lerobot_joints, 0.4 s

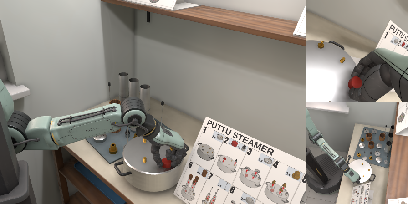R joints 103 8 96 5 -67 -9, -13 -544 119, 0 0 -100, -9 -100 0, 25, tips 18 33 149, 31 77 150, 8 77 150, -13 49 71. Torso joints 827. Base. Camera -641 -213 752, 80 -35 -49, -38 -92 3
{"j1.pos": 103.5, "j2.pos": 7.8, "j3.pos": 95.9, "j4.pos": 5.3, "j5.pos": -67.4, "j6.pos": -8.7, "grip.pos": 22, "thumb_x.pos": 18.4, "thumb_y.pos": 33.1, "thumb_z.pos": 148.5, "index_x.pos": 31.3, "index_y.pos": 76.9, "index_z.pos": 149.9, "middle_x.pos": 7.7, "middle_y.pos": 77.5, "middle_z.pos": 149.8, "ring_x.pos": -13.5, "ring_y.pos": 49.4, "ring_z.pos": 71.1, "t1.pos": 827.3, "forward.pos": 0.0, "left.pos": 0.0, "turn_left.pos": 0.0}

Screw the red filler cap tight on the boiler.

{"j1.pos": 95.5, "j2.pos": 7.8, "j3.pos": 95.8, "j4.pos": -16.9, "j5.pos": -70.5, "j6.pos": 27.4, "grip.pos": 9, "thumb_x.pos": 21.1, "thumb_y.pos": 50.4, "thumb_z.pos": 144.1, "index_x.pos": 29.3, "index_y.pos": 67.8, "index_z.pos": 146.9, "middle_x.pos": 7.9, "middle_y.pos": 68.9, "middle_z.pos": 146.3, "ring_x.pos": -13.5, "ring_y.pos": 50.9, "ring_z.pos": 68.0, "t1.pos": 827.2, "forward.pos": 0.0, "left.pos": 0.0, "turn_left.pos": 0.0}
